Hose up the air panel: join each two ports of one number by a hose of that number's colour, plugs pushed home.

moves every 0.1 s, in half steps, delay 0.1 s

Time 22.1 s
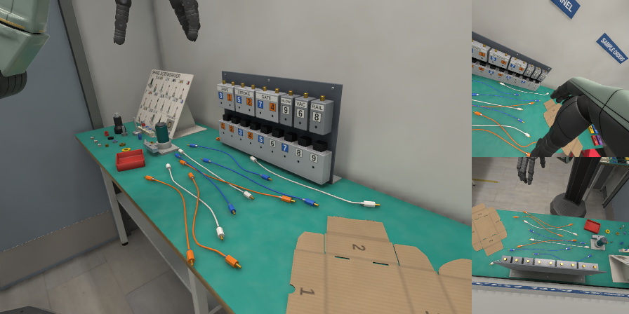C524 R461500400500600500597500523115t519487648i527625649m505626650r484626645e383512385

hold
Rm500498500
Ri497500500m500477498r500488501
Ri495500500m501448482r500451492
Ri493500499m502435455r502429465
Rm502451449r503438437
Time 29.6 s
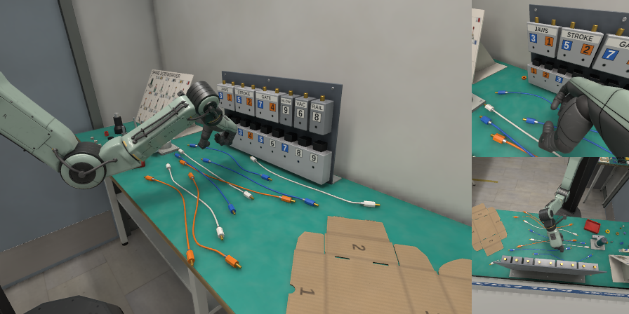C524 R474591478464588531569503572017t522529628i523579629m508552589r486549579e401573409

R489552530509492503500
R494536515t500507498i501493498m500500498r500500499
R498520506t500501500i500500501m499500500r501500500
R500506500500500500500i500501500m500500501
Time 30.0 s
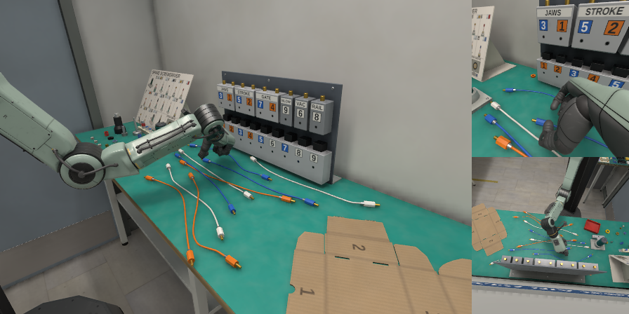C524 R471603485459585534564500577011t523534628i524576630m508553589r486549579e399574410

Rm500500501r500500501
hold
R500502500t500501500i500498500
R492512505t499505500i500495500
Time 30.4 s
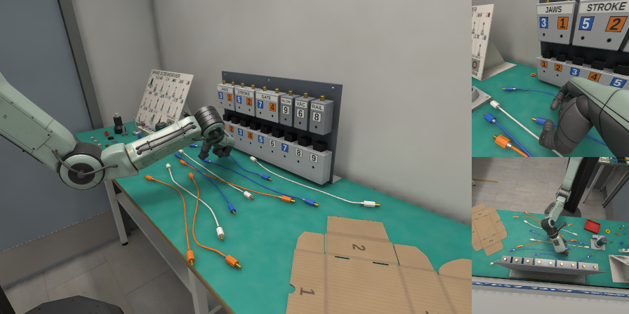C524 R471604485459585534564500577014t523533629i523579630m508553590r487549580e399574410

R486524510
R485532512t500504500i501496500
R486534510i500498500
R492528505501502498500t500501500
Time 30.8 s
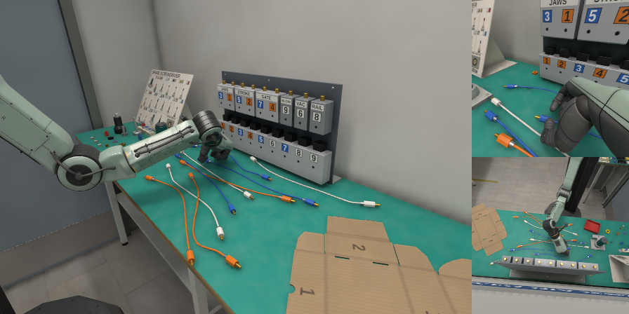C524 R468609487459585534564500577007t522538629i524574630m508552589r487549580e396576411

R497520503t500497500
R497510501500500500500t500500499i500497499m500500499r500500499
Rt500503498i501494498m500500496r500500496
Rt500506498i501492497
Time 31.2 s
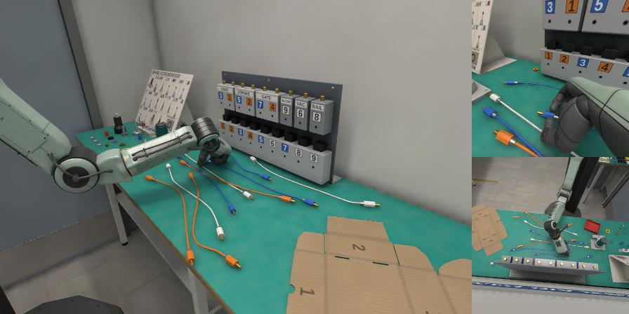C524 R468612488460585534565500576006t523538628i524573630m508552589r486549580e395576410

R498504499i501495498m500500496
Rt501506498i501494498m500500496r500500497
R498500499t501506498m500500496r500500497
R498484499500502500500t501506498i501494498m500500496r500500497
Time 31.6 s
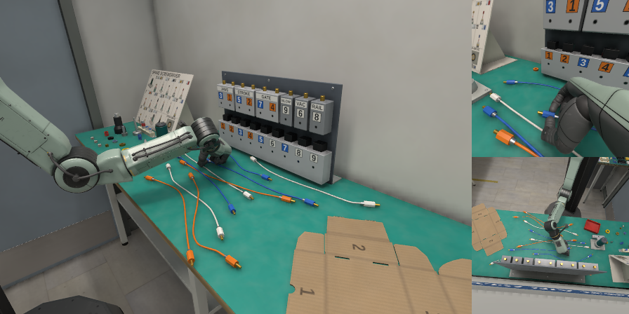C524 R467612488460585534564500577001t523540627i525569629m508553583r486549575e395576410

R500466500500506500500m500500496r500501497
R501452496499518502500t500503499i500497499m500500496r500501497
R505448493499530502500m500500497r500501497
R508452490500536500500m500501498r500501497
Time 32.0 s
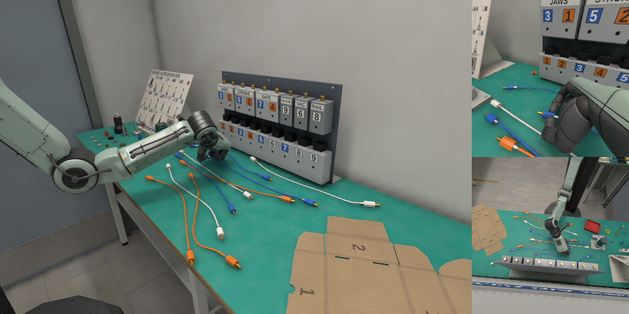C524 R468604487463585538572500570001t523540628i524569630m508553578r486550571e392578410

R512458490498536499500m500501498r500501497
R516462487498536499500t501505499i501495498
R518464485500538500500t501506498r500501498
R519466484500538500500i501494497
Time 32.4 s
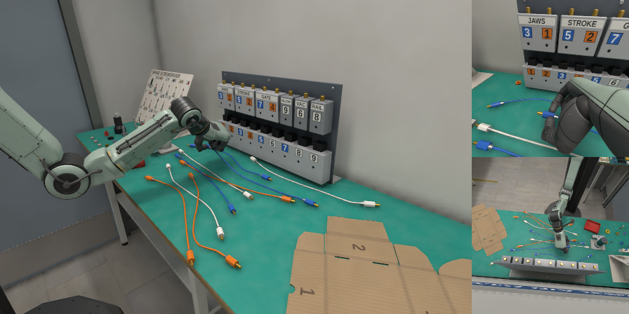C524 R471596485474585545587500550002t522540628i524569630m508554576r486551568e388580409

R521468482497536501500t501507497i501493497
R523470483497536501500
R526470482498538499500t501508497i502492497
R524472481498538499500
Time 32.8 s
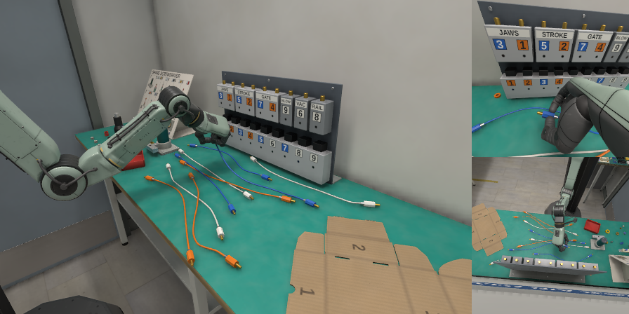C524 R477588481489586550598501519001t522540628i524568630m508554576r486552567e386581410

R524472481498536499500
R526474482498536499500
R526474482498538499500
R525472484497538501500
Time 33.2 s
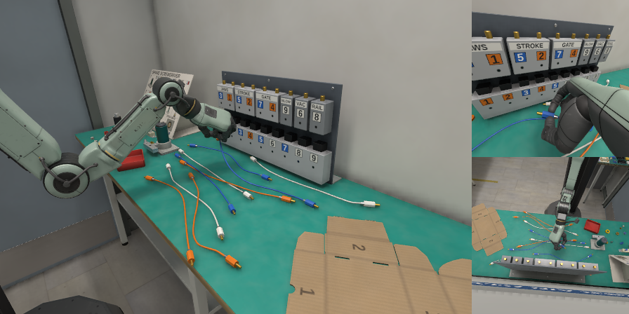C524 R483582477504586551600501491001t522540628i526568631m508554576r486552567e386580413

R526470482497538501500
R526472482498538499500
R527474484498538499500
R526474486497536501500
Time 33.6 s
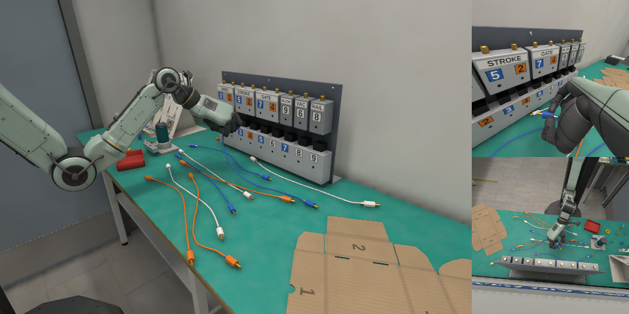C524 R489576473516586548594501466001t522540628i526568631m508554576r486552567e389578416

R528474487497536501500
R530474488496538499500
R531476492496538499500
R534478500498538499500
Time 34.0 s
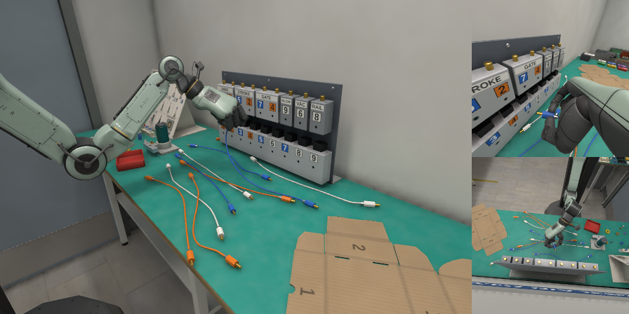C524 R496571470529587540580501440001t522540628i526568631m508554576r486552567e394573423

R538480508497536501500
R539488521497534501500
R538496529498532499500
R533500532498522499500
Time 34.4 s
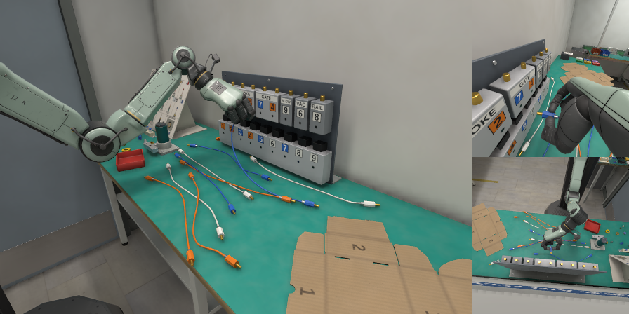C524 R504567471538587530561500421001t522540628i526568631m508554576r486552567e402564432

R529500526
R517500513
hold
R500498500i500494497
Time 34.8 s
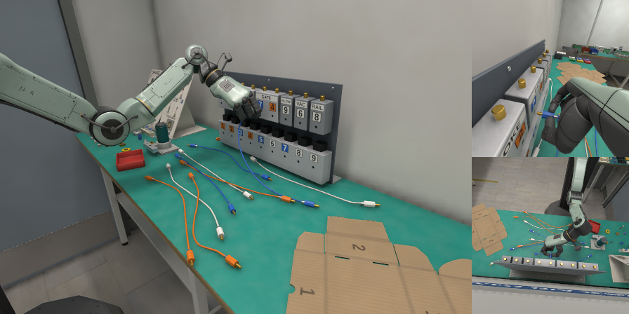C524 R511567476541588525553499415001t522540628i526568631m508554576r486552567e407556438

Rt501505498i499496498
Rt501504498i499497498r500500501
R499500502503504499500m500500501
R500500504503506497500
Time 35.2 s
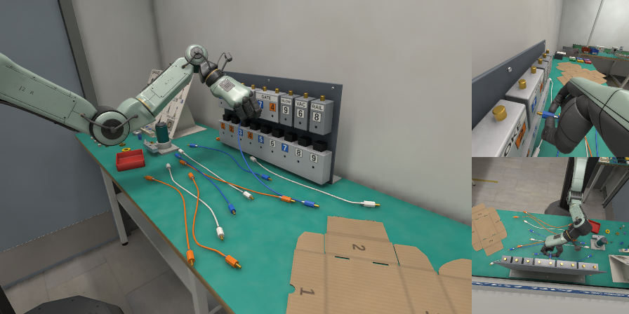C524 R511567476541588525553499415002t522540628i524568631m508554576r486552567e407556438

R502500505t501504499r500500501
R505500504500502500500
R507500505
R505500504
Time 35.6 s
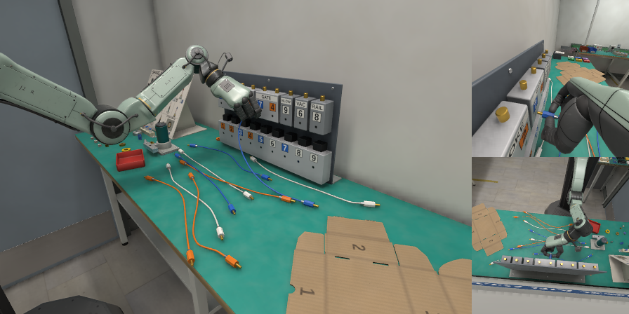C524 R511567477543587525550500414002t523540629i524569631m508554577r486552569e407555439

R503498503
R503498503
R503500503
hold
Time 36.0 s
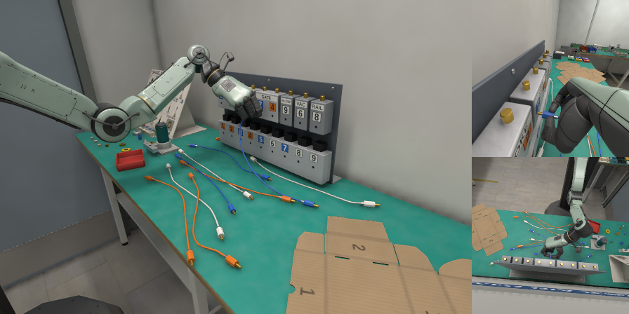C524 R512567478543587525550500413002t522540629i524569631m508554577r486552569e408554440

Rt502505498i501496498
Rt502506498i501495498r500500499
Rt502508496i501493496
R503500503t502514493i502488493m500500501r500499500
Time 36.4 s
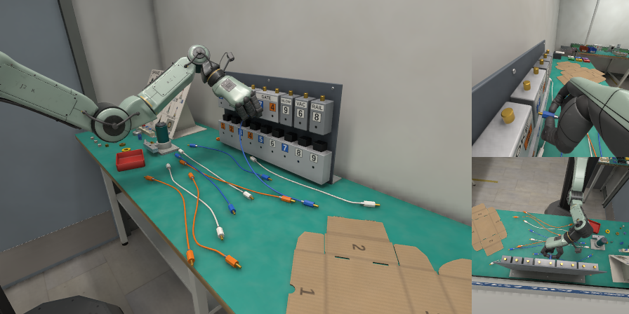C524 R512567478543587525550500413001t522541629i525569631m508554577r486552568e408554440

R508500507t503520489i504482489
R511500511m500500499
R511500511i504481489r500501499
R511500511
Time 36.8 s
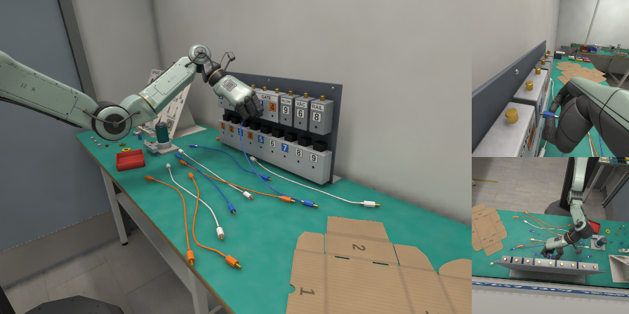C524 R513567479543587525550500413000t522542628i524569630m508554577r486551569e408553440

R514500514
R516502514
R516502514
R516502514
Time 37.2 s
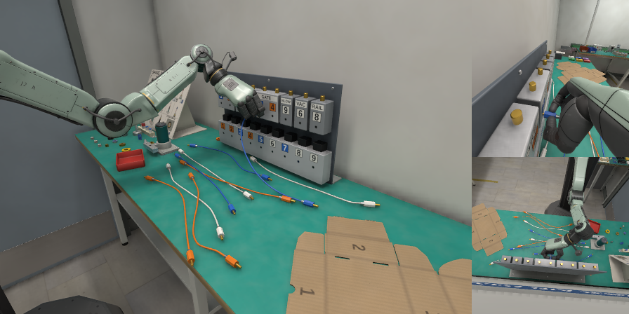C524 R514567480543587525550500413000t520542627i524569631m508554576r486552567e409552441

R513502511
hold
hold
hold
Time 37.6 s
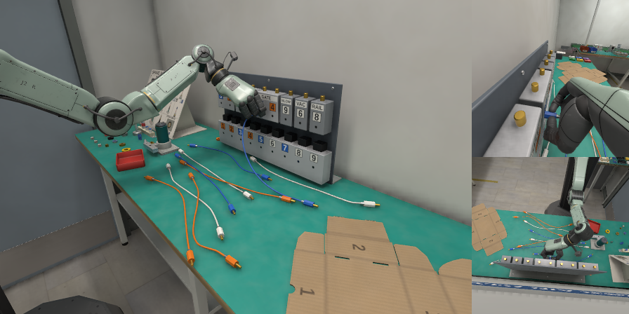C524 R515567480543587525550500413000t519542627i524569631m508554576r486552567e410551441

R506500507
R502500501
R498500499
R495500496t504514493i503485491
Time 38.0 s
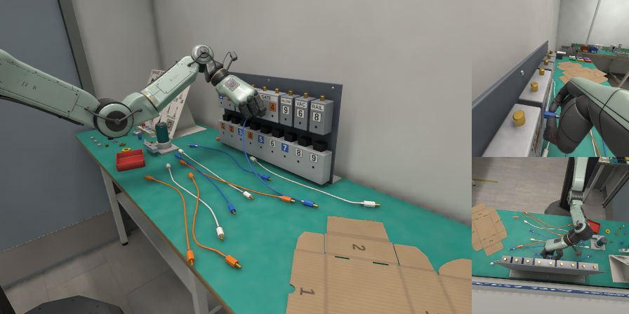C524 R515567480543587525550500414000t520542628i524569631m508554576r486552567e409552441

Rt501505498i501495498
R496498499t499500499i500501500
hold
Rt499499499i500501500
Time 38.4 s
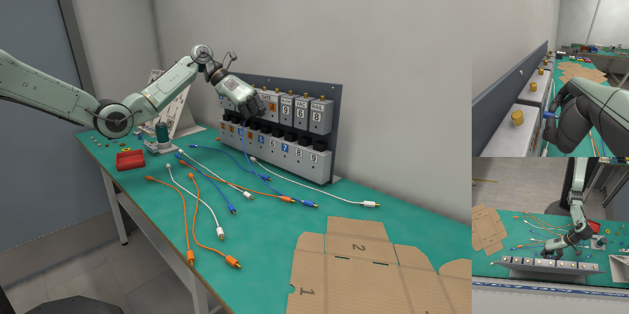C524 R514566480543587525550500414001t520541628i524570631m508554576r486552567e409552441

Rt499499500i500501500
Rt499497500i499503500
Rt500494500i499507499m500499504r500499503
Rt502495501i499507499m500499508r500499506
Rt502497501i499504499m500498509r500499506
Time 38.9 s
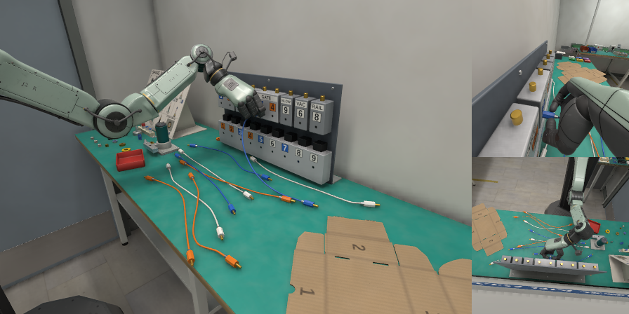C524 R514567480543587525550500413009t520536628i523576631m508553580r486551570e409552441

R499498497t502500501m500500507r500499507
R492488493i500499500m500500506r500499506
R480476484500498500500r500498505
R466474470500490500500
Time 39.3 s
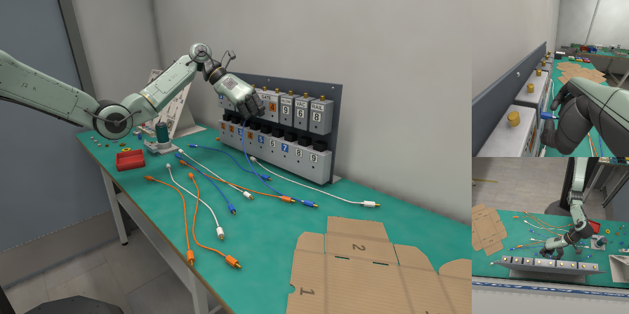C524 R513565479543587525550500414010t522536629i523577630m508552588r486550577e409553440

R455478460500482500500t501499500i500501500
R452486457500474500500t501497500i500503500r500500501
R454496457502468501500
R452506463502464501500t500498500
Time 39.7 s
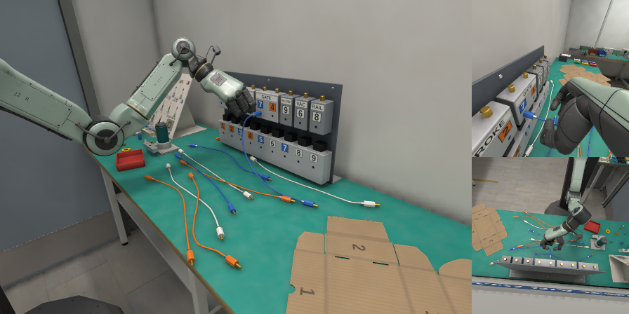C524 R502561470538586533566500425013t523534629i523579630m508552589r486548580e401565431

R451510471500464500500
R450514486500464500500
R449520505502464501500
R456524522501464503500
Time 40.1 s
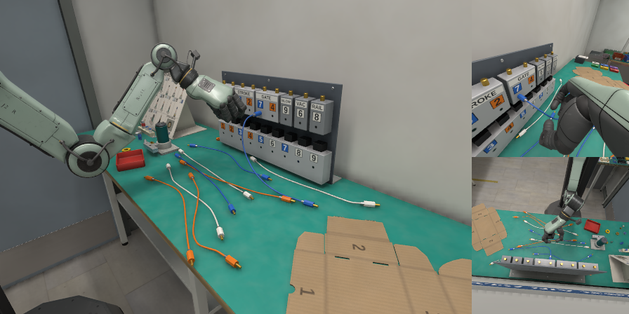C524 R492563466529586542582500443014t522533629i523580631m508552589r486549580e395572423

R462524533499462502500
R466524539500462500500
R469524542502464501500
R472522545502464501500
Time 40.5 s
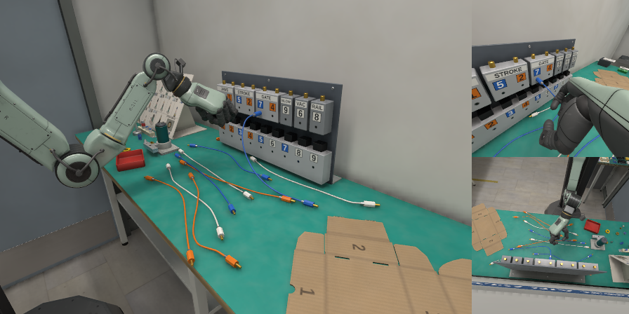C524 R482569475514586548596501471014t522533629i523580631m508552589r486549580e388578418

R474522546502464501500
R474524546502464501500
R474524546502464501500
R474524546502464501500
